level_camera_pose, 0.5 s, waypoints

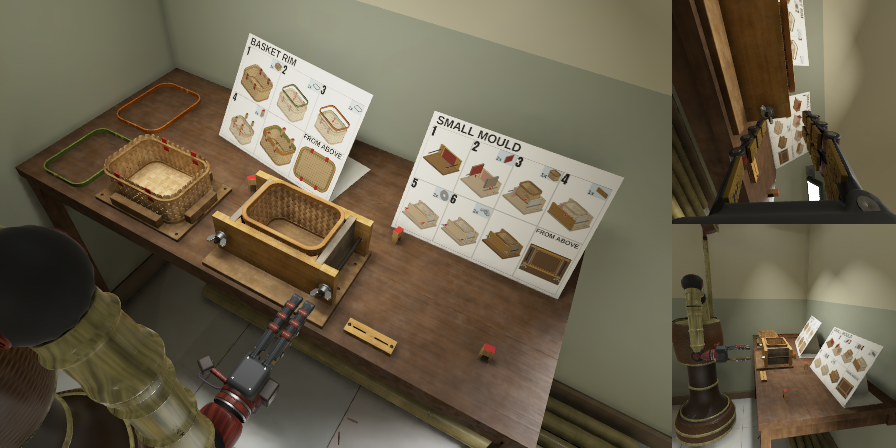R -22 775 451, 50 0 87, 7 -100 -4, 60. Base. Camera 869, 5 75 66, 100 -6 0
R494694363550500587507400496060 B500500500

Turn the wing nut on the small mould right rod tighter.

done
